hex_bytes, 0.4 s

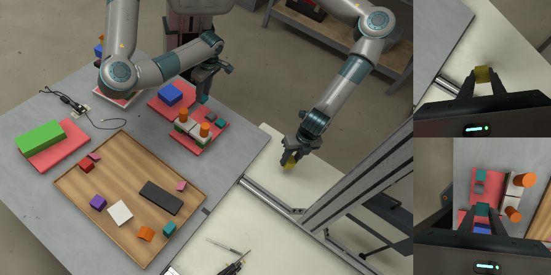R 79 874 802, -1 100 1, -61 0 -79, 38. L 428 949 558, 0 100 0, 99 0 16, 38. Base. Camera 1015, 9 82 56, 99 -11 0

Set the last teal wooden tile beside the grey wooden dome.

7D2785A6E80080780FC89800800800800800800FFF800800800
